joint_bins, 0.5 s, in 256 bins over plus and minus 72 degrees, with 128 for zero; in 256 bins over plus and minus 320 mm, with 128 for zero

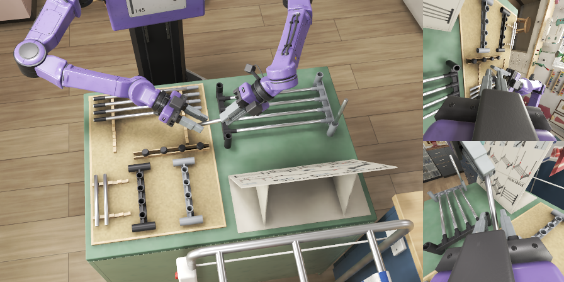R joints 86 39 83 106 -137 -19 50, 576 50 149, 54 78 -33, 83 -55 7, 30. L joints 105 42 78 74 -16 -76 36, 615 119 217, 7 -74 -67, -15 -67 73, 11. Torso joints 674. Base. Camera 1274 -91 1357, -46 12 -88, 23 97 1

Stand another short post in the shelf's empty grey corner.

121 139 137 142 123 113 140 83 129 129 128 129 127 128 128 1 128 128 128 128
